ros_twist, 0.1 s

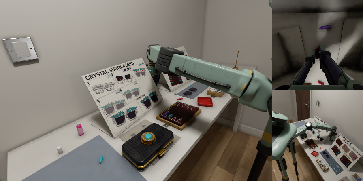R 539 -573 54, 5 5 -100, -70 -71 -7, 10. Base. Camera 595 309 401, 8 -92 -39, -99 -4 -10

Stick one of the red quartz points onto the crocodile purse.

twist: {linear: {x: -0.174, y: 0.163, z: 0.036}, angular: {x: -0.02, y: 0.00, z: -0.88}}
gripper: {position: 0.007}
cmd_vel: {linear: {x: 0.000, y: 0.000}, angular: {z: 0.00}}
